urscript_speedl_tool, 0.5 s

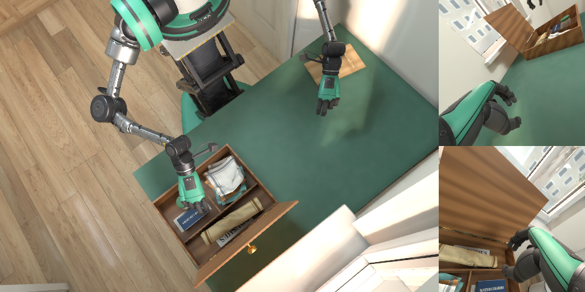R -197 1176 230, 5 98 -22, 23 -22 -95, 38, tips 15 20 125, 24 73 125, 6 73 126, -10 40 66, -21 39 59. L 233 1299 607, -3 97 -25, 14 25 96, 30, tips 15 -24 125, 24 -69 125, 6 -69 125, -10 -40 66, -21 -39 60. Base. Camera 2203, -11 93 34, 99 12 0

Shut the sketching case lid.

speedl(in_tool([0.077, 0.032, -0.093, -0.14, 0.05, -0.21]), a=5) # right
rq_move(159) # right
set_thumb([-0.001, -0.004, 0.001]) # right
set_index([-0.001, 0.003, 0.000]) # right
set_middle([0.000, 0.003, 0.001]) # right
set_ring([0.000, 0.001, 0.003]) # right
set_little([0.001, 0.000, 0.004]) # right
speedl(in_tool([0.000, 0.000, 0.000, 0.00, 0.00, 0.00]), a=5) # left
rq_move(175) # left
set_thumb([0.000, 0.000, 0.000]) # left
set_index([0.000, 0.000, 0.000]) # left
set_middle([0.000, 0.000, 0.000]) # left
set_ring([0.000, 0.000, 0.000]) # left
set_little([0.000, 0.000, 0.000]) # left
set_base([0.000, 0.000, 0.000])
